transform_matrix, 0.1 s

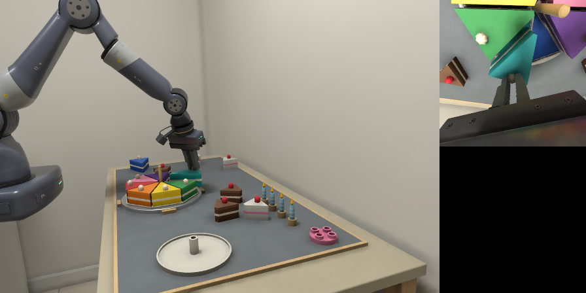R 586 114 103, 19 23 -96, -77 64 0, 14. Base. Camera 540 -864 348, 13 97 -19, 99 -15 -5
matrix: -0.609 -0.770 0.190 0.586 -0.736 0.638 0.226 0.114 -0.295 -0.002 -0.956 0.103; gripper: 0.014
base: 0.000 0.000 0.000

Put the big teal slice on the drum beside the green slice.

matrix: -0.609 -0.770 0.190 0.573 -0.736 0.638 0.226 0.111 -0.295 -0.002 -0.956 0.097; gripper: 0.010
